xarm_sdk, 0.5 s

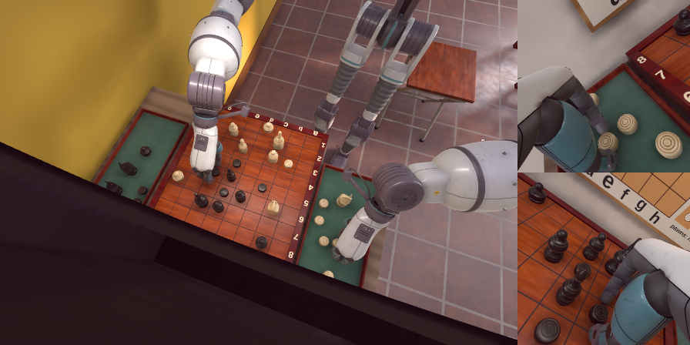R 719 -254 52, 0 0 -100, 97 23 0, 20, tips 21 30 153, 23 86 155, 9 55 87. L 709 173 27, 1 0 -100, -99 -11 -1, 13, tips 21 -33 154, 24 -79 155, 9 -54 92. Base. Camera 890 30 754, -31 -21 -93, -53 85 -1
right.set_servo_cartesian([718.6, -254.1, 52.2, -180.0, -0.2, 103.5])
right.set_gripper_position(141)
right.move_thumb(20.9, 30.2, 153.1)
right.move_index(22.7, 85.8, 155.2)
right.move_middle(8.7, 54.7, 87.2)
left.set_servo_cartesian([708.9, 173.3, 27.2, -179.3, -0.3, -83.9])
left.set_gripper_position(93)
left.move_thumb(20.8, -33.1, 153.8)
left.move_index(23.8, -79.0, 155.1)
left.move_middle(8.6, -54.0, 92.3)
base.move(0.0, 0.0, 0.0)

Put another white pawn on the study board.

right.set_servo_cartesian([728.7, -264.3, 82.7, -179.9, 0.9, 103.5])
right.set_gripper_position(146)
right.move_thumb(21.0, 29.3, 153.1)
right.move_index(22.4, 86.5, 155.2)
right.move_middle(8.8, 54.8, 92.8)
left.set_servo_cartesian([709.3, 174.0, 30.6, -178.9, -0.1, -83.9])
left.set_gripper_position(0)
left.move_thumb(21.8, -40.0, 152.7)
left.move_index(23.7, -74.9, 154.1)
left.move_middle(8.6, -54.1, 86.0)
base.move(-0.1, -0.1, 0.0)
